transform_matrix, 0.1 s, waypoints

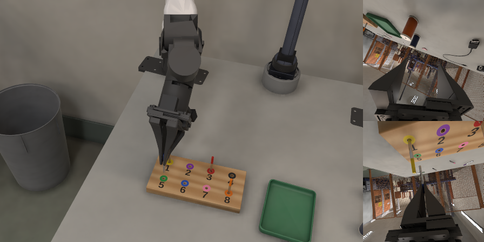R 447 -171 937, 81 6 -59, -8 100 -1, 4. L 290 328 955, 79 -29 -54, 19 96 -22, 75. Camera 903 18 1539, -67 -23 -71, -35 94 3
right matrix: -0.584 -0.079 0.808 0.447 -0.050 0.997 0.061 -0.171 -0.810 -0.005 -0.586 0.937; gripper: 0.004
left matrix: -0.580 0.192 0.792 0.290 -0.073 0.956 -0.286 0.328 -0.812 -0.224 -0.540 0.955; gripper: 0.075

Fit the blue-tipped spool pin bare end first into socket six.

right matrix: -0.579 -0.190 0.793 0.445 -0.117 0.982 0.150 -0.157 -0.807 -0.006 -0.590 0.937; gripper: 0.000
